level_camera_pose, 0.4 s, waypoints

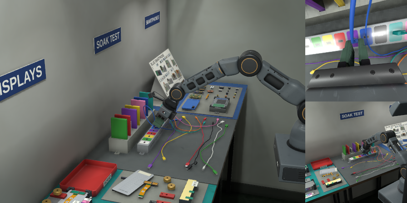R 26 725 1722, -47 87 14, 31 1 95, 13. Base. Camera 802, 0 34 94, 100 0 0
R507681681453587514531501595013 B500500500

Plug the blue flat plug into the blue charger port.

R508684686453587514531501595000
